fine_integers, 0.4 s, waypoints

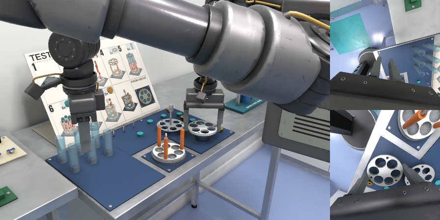R 387 -86 26, 0 0 -100, 84 55 0, 91. L 452 331 145, 0 0 -100, 79 -62 0, 21. Base. Camera -13 726 492, 51 -76 -42, -83 -56 1
38724,-8553,2611,14938,27608,-14,9115,45198,33061,14516,-28226,-13713,15,2129,0,0,0

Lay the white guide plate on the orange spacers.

39019,-6992,6809,20681,23629,-16,8600,45215,33057,14510,-28226,-13712,14,2129,5,0,-1
